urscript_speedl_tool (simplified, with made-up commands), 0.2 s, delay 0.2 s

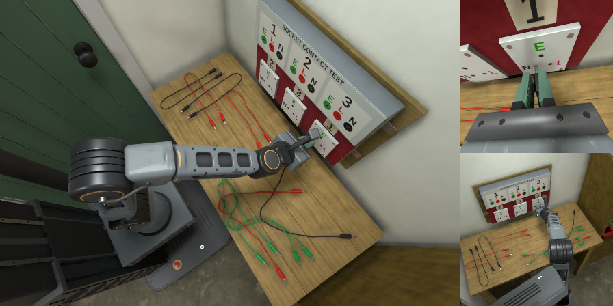R 179 620 263, 73 50 47, 54 0 -84, 12. Base. Camera 1541, -7 93 36, 100 7 0

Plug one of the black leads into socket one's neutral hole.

speedl(in_tool([0.014, 0.000, 0.020, 0.00, 0.00, 0.00]), a=5)
rq_move(255)
set_base([0.000, 0.000, 0.00])
